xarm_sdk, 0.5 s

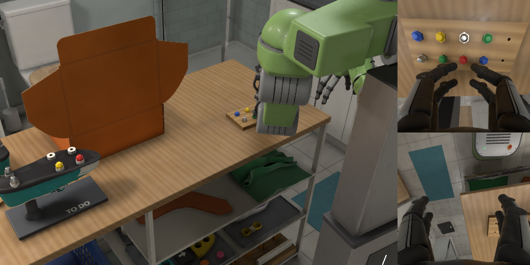R 416 -344 112, 0 0 -100, 0 100 0, 126, tips 18 -74 147, 18 74 147, -18 74 147, -18 -74 147. L 523 -124 63, -3 1 -100, 7 -100 -1, 24, tips 18 20 146, 18 -20 147, -18 -20 146, -18 20 146. Base. Camera -613 790 982, 71 -38 -59, -47 -88 1
right.set_servo_cartesian([415.9, -344.5, 112.4, 180.0, -0.1, 180.0])
right.set_gripper_position(850)
right.move_thumb(18.4, -73.8, 146.7)
right.move_index(18.4, 73.7, 146.7)
right.move_middle(-18.4, 73.7, 146.7)
right.move_ring(-18.4, -73.7, 146.7)
left.set_servo_cartesian([522.9, -124.4, 62.8, -179.4, 1.9, 4.0])
left.set_gripper_position(159)
left.move_thumb(18.1, 19.8, 146.4)
left.move_index(18.4, -19.8, 146.7)
left.move_middle(-18.4, -19.8, 146.3)
left.move_ring(-18.4, 20.0, 146.4)
base.move(0.0, 0.0, 0.0)

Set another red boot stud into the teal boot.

right.set_servo_cartesian([415.8, -344.0, 112.6, 180.0, -0.1, 180.0])
left.set_servo_cartesian([523.5, -123.5, 58.9, -179.8, 1.5, 3.8])
left.set_gripper_position(157)
left.move_index(18.4, -20.6, 146.6)
left.move_middle(-18.4, -20.0, 146.4)
left.move_ring(-18.4, 19.2, 146.1)
base.move(0.0, -0.1, 0.0)
